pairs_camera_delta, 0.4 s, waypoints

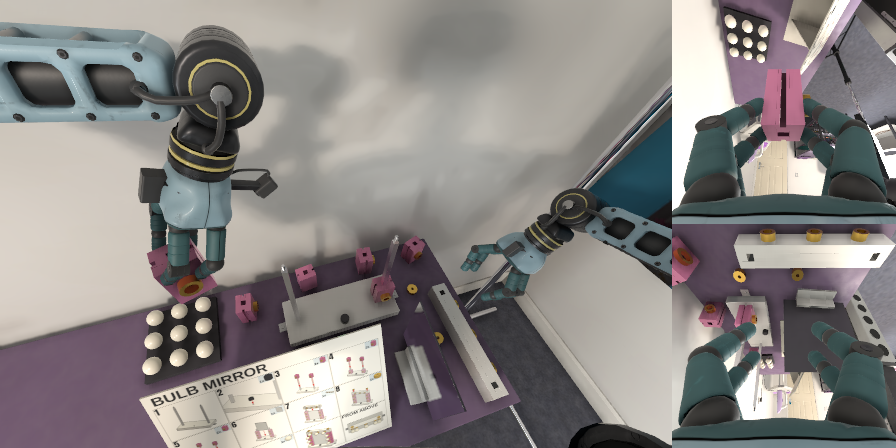R 315 123 624, -48 66 58, 30 74 -60, 57, tips 18 -37 131, 19 37 131, -19 36 131, -19 -36 131. L -191 41 355, -42 74 52, 53 67 -52, 33, tips 19 24 130, 19 -26 131, -19 -25 131, -19 25 130. Base. Head -2 52. Camera 1547, 0 -62 -79

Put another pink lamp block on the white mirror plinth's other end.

R: position x=-2 y=+0 z=+0 rotation rx=+0.0 ry=+0.1 rz=+0.0 grip=+1 index index_x=+0 index_y=+0 index_z=+0 middle middle_x=+0 middle_y=+0 middle_z=+0 ring ring_x=+0 ring_y=+0 ring_z=+0 | L: position x=-4 y=+0 z=+0 rotation rx=+0.1 ry=+0.2 rz=+0.2 grip=-14 thumb thumb_x=+0 thumb_y=-20 thumb_z=-7 index index_x=+0 index_y=+33 index_z=-15 middle middle_x=+0 middle_y=+32 middle_z=-14 ring ring_x=+0 ring_y=-30 ring_z=-13 | base forward=-7 left=-20 turn_left=-5.2 | head pan=+0.2 tilt=+0.0
